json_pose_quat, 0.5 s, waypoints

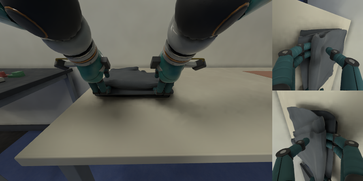R 502 -80 857, 72 2 -69, -69 -1 -72, 37, tips 0 -29 146, 12 25 145, -12 25 146. L 504 110 858, 73 2 -69, 69 1 73, 34, tips 0 30 146, 12 -21 145, -12 -21 145. Base. Head 0 26. Camera 191 0 974, 90 0 -44, 0 -100 0
{"right": {"position": [0.502, -0.080, 0.857], "rotation": [0.283, -0.656, 0.646, -0.270], "gripper": 0.037, "thumb": [0.000, -0.029, 0.146], "index": [0.012, 0.025, 0.145], "middle": [-0.012, 0.025, 0.146]}, "left": {"position": [0.504, 0.110, 0.858], "rotation": [0.276, 0.645, 0.653, 0.284], "gripper": 0.034, "thumb": [0.000, 0.030, 0.146], "index": [0.012, -0.021, 0.145], "middle": [-0.012, -0.021, 0.145]}, "base": [0.000, 0.000, 0.000], "head": [0.000, 0.451]}

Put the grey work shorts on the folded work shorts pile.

{"right": {"position": [0.505, -0.080, 0.858], "rotation": [0.281, -0.657, 0.647, -0.268], "gripper": 0.047, "index": [0.012, 0.035, 0.147], "middle": [-0.012, 0.036, 0.148]}, "left": {"position": [0.505, 0.111, 0.857], "rotation": [0.272, 0.647, 0.654, 0.282], "gripper": 0.052, "index": [0.012, -0.040, 0.146], "middle": [-0.012, -0.040, 0.146]}, "base": [0.000, 0.000, 0.001]}
